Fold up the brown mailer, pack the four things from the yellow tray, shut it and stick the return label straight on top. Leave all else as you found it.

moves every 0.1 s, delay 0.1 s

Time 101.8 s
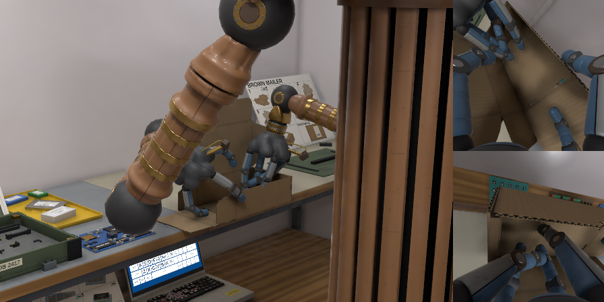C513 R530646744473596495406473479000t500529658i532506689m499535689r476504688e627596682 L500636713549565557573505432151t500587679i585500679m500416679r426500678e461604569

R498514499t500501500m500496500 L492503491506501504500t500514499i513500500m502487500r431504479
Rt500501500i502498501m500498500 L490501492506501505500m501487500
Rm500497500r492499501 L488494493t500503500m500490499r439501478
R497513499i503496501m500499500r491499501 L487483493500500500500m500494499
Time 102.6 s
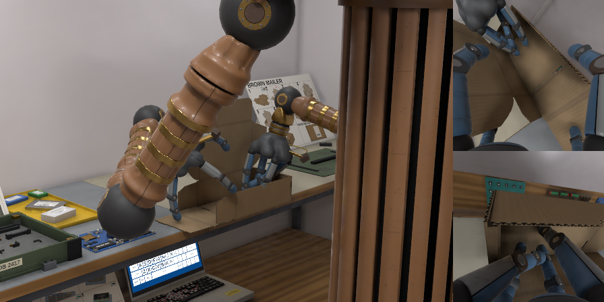C513 R530647744471595494406470482000t500529659i531506690m499537690r476504688e627597681 L489623704548565560572510431180t500599679i598500679m500400679r364503662e457603560

Rr488498501 L476473482496501495500m500501500r535498516
Ri507498501r488497502 L478474484496501495500r528499511e480486496
Rr486497503 L485483490497501496500r515499505
Ri509498502r485497503 L494493496
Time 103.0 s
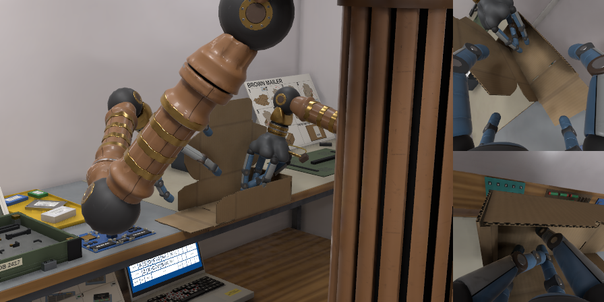C513 R530647743472596493406471481000t500529659i528504689m499537690r469505688e627597681 L480612696552564556572502431179t500599679i598500679m500401679r395500677e451599558

Ri507498502r486496503 L500500500499500500500
Ri507499502 Lr501500500
Ri508499502r486495503
Ri509499502 L501500500
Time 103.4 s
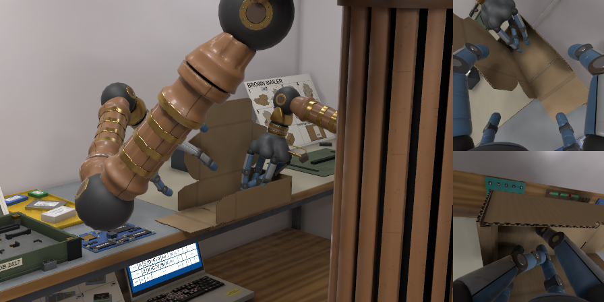C513 R530647743472596494406471481000t500529659i528504688m499537690r468506688e627597681 L479611695553564555572500431178t500599679i598500679m500401679r401500679e450598558

Rr487494504 Lt500487505i494500503m499507503r506500503
Lt500453510i479498509m499522509r522499509
Rr489493503 Lt500421504i455496511m499549511r548498511
Ri508499502r492492502 Lt500404485i445495508m499558507r558497507
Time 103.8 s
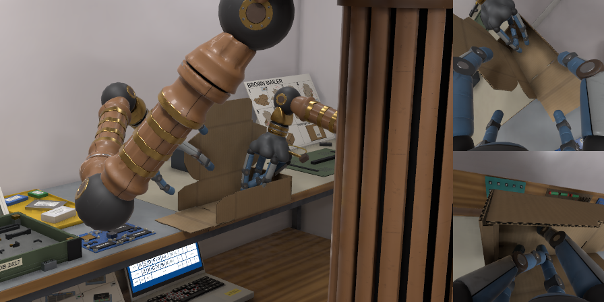C513 R530647744471596494406470481000t500529659i530505689m499537690r470506689e627597681 L479611695553564555572500431136t500568688i587499685m500413685r413499685e450598558

Rr493492502 Lt500420472i457497503m499545502r545498502
Rr493491502 Lt500454476i477498500r524499499
Rr492491502 Lt500484489i490500499m500510499r510499499
Ri508499502r491490503 Lt500492493i492500499m500505500r505499500
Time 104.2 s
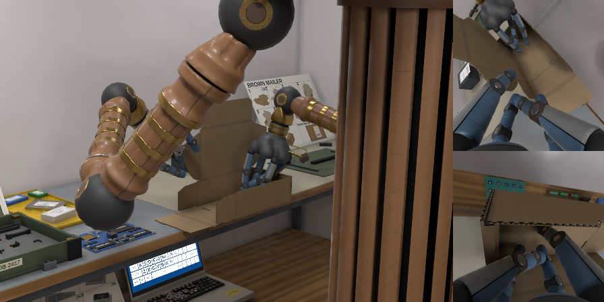C513 R530647744471595493406470481000t500529659i531505689m499537690r471506689e627597681 L479611695553564555572500431000t500475663i538495691m499465690r465497690e450598558

Rr490490503 L500500501500501501500
Rr488489503 L495502502502508507500t500496497
Rr489489502 L489504504504517516500t500497497
Rr482488503 L485506505505522521500t500496497m500503499
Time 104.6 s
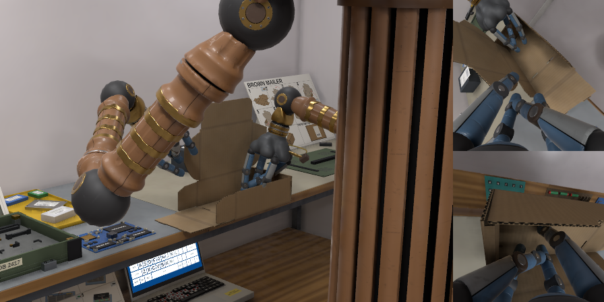C513 R530647744471595494406470481000t500529659i531505689m499537690r472506689e627597681 L477612696552569551562510422000t500473661i533495690m499464691r467496690e445593561

Ri508499502r483488503 L485507506505523522500t500499500
Rr487488502 L486508507505523522500m500504499
Ri509500502r487488502 L488509507505523522500m500504499e480472519
Ri510500503r487487502 L489511507505523522500t500499499e483473518
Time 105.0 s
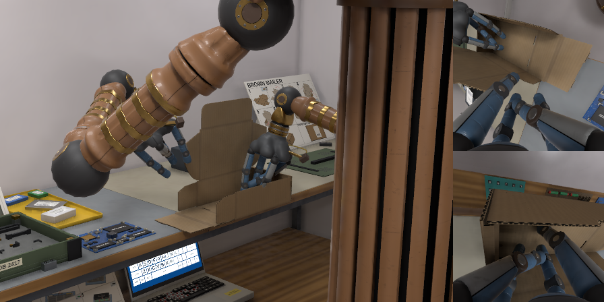C513 R530647744470595494406470481000t500529659i531505689m499537690r471505689e627597681 L471615698544580540529530409000t500473662i532495690m499464690r468496690e437584568

Rr486487503 L489511508505523522500t500496497e486476517
Rt500502499m500497500r485487503 L489512509505523522500e489479517
L491512509506523522500t500497497e491481515
Rt500499501i511500502m500495499 L492513509506522522500e493483513
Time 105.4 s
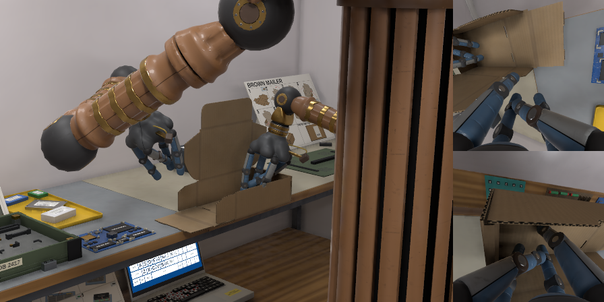C513 R530647744471595494407470481000t500529659i531505689m499538691r471504689e628597681 L465621701529589534484540410000t500472661i532495690m499465690r468496690e431574575

Rt500501499m500495499r479487503 L493514509505522522500m500502499e495485513
Rt500501499 L496517509505520519500e498490511
Rt500501499m500496499 L498521509506517516500t500498498m500502500e500496506
Ri511501503r478487502 L501531509506510509500m500499501e506509500
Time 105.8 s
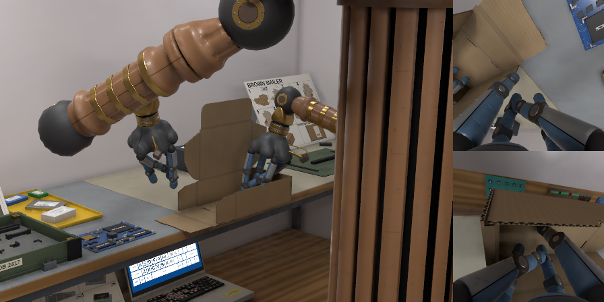C513 R530647744470595494407470481000t500529660i531505689m499537691r470504690e628597680 L461629706511593535442535427000t500472661i532495690m499464690r468496690e428567580

Rr478487502 L504539509506503502500m500501500e512520495
Rt500500499r479487502 L512532502506502499500t500498499m500504499
Ri513500502m500497499r484488501 L522516492504503499500m500505499
Ri515500502 L531505487503503500500t500497497m500503500
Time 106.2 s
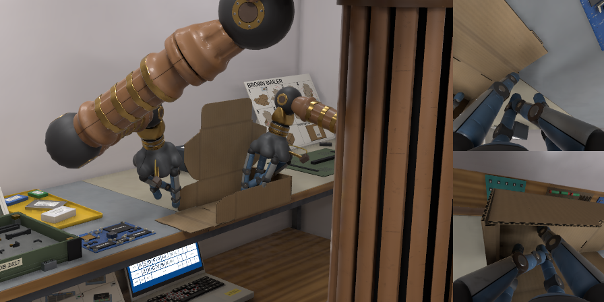C513 R530647744470595495407470481000t500528659i531505690m499537690r469503690e628597680 L465641707512591541437539432000t500473661i532495690m499464690r468496690e432573578

Rt500501499i513500502m500498499r481488501 L535501489503501501500t500499499m501503500
Ri512500502m500499500r481488501 L539499496499495502500t500497497m501505499
Rt500496504i514500502m500499500r480488501 L541497505494488504500t500497497m501503499e516502534
Rt500496503m500501500r480489501 L539497514490482504500t500497497m501502499e522496552
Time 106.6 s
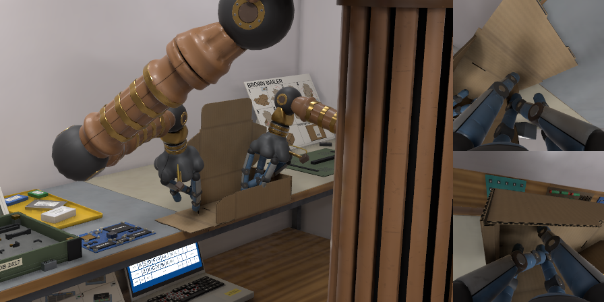C513 R530647744470595495406470481000t500528659i531506690m499537690r469503690e628597680 L480641704508591542439538430000t500473662i532495690m498465690r468496690e436579576

Rt500497503i515500502m500499500r480489500 L533496520487478503500t500498498m501503499e528493561
Rt500503498m500497500r479489500 L528496522487475501500t500499499m500502499e532491560
Rt500502499i513499502m500496500r477489500 L523496522489471499500t500500499e535492553
Rt500503498i515499502m500497500r478491500 L517497523493469498500t500500499e534494543
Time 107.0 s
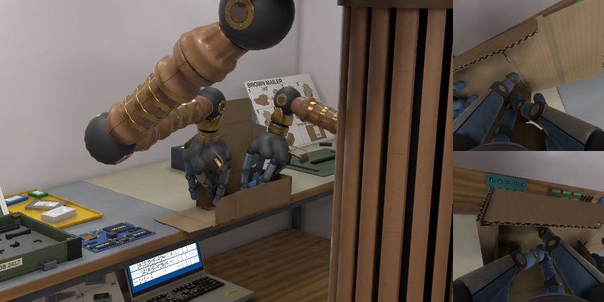C513 R529646744471596497406471481000t500526662i530506690m499536690r464501689e628598680 L493640712494597525466522408000t500473661i532495690m499466690r468496690e446577600

Rt500501499i516498502m500496499r483492500 L511500525497468499500t500497497e531496535
Rt500502498m500497499r486493500 L506501520499475500500t500494494
Rt500503497i518495503r488494501 L503500510500489500500t500497497m500501500
Rt500501499i519495503m500497499r490495502 L501489498501499500500t500498498
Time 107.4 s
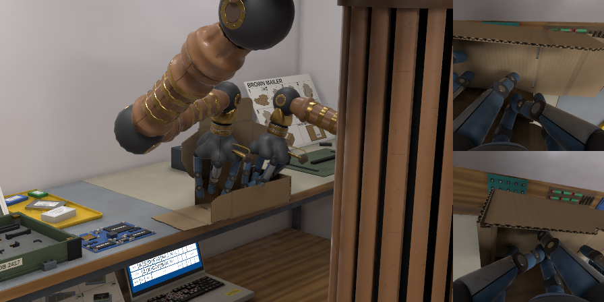C513 R529647744471596497406471480000t500526662i527509689m499535690r459500687e628598679 L497640720488598516506517402000t500472660i532495690m499466689r468496690e459575615

Ri520493503r491496503 L502470488502503499500m500501500
Rt500501499i521492502r492496503 L504463480502504498500
Ri521492502r492497503 L505472472503504497500e483504480
Ri521491502r492498503 L506485462504503496500e482514467
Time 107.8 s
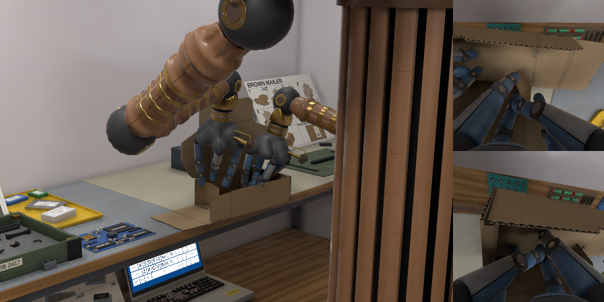C513 R529647744471596497406471480000t500526662i530509689m499534690r462500688e628598680 L498628714490598520502520402000t500473660i532495690m499465690r468496690e456574612

Ri521490501r492498503 L505492450505502495500e483525453
Ri521489501r492499503 L506497442506501495500e487531443
Ri522488501 L509500440507501496500e493532440
Ri514488500r492499502 L514506443507501497500e500530440
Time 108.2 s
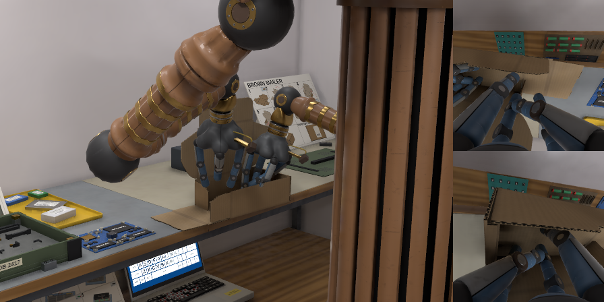C513 R530647745471596497406471481000t500526662i537508689m499534690r464502689e628598680 L501624693497595530502530405000t500473660i532495690m499465690r468496690e448584592

Ri516488500r493498502 L518514448507501498500e505528443
Ri514488501 L518521458506500499500e507523450
Ri511490502r494498502 L511531476504500500500e507515464
Ri509491503r494498502 L503537492e504508478
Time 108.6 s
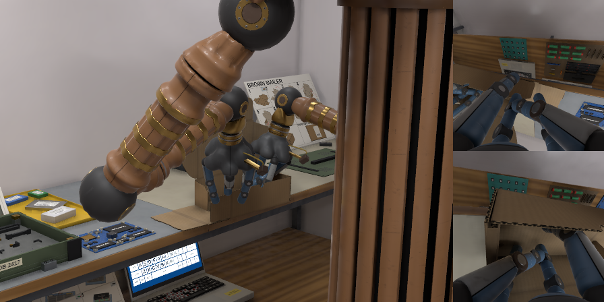C513 R530647745470595498406470482000t500526662i542505687m499534690r465503690e628598679 L508633673499591541502541409000t500473660i532495690m499465690r468496690e451598563

Ri508491503r495498502 L498535500500502500500
Ri507491503r495498501 L491526506501505500500
Ri506491503r496498501 L480514517501510500500
Ri505491503 L472505527500516500500
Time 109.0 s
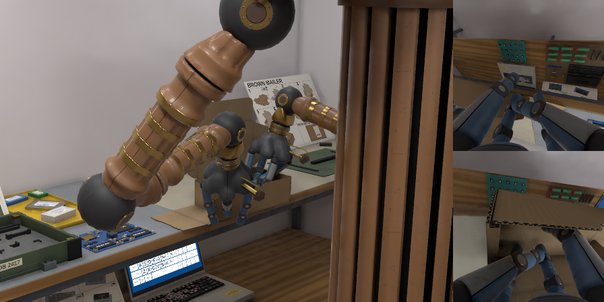C513 R530646745470595496406470483000t500526662i541505688m499534690r465504691e628598680 L506645675501591542496542409000t500473660i532495690m499465690r468496690e450598559

Ri505491503 L472499533498524501500t500497498
Ri505491502 L479496530497524501500
Rr498498500 L489496518498514500500t500498498m500502500
Ri506492502r499498500 Lt500499499m500502500
